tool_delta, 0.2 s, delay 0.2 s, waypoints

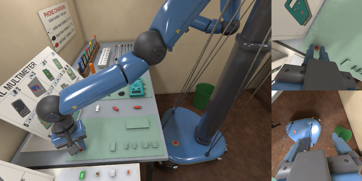R 255 410 974, 0 100 0, 36 0 93, 94. L -238 488 243, 0 100 0, 91 0 42, 21. Base. Camera 509, -3 65 76, 100 4 0

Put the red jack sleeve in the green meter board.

R500500500 L500500500500500500486 B500500500
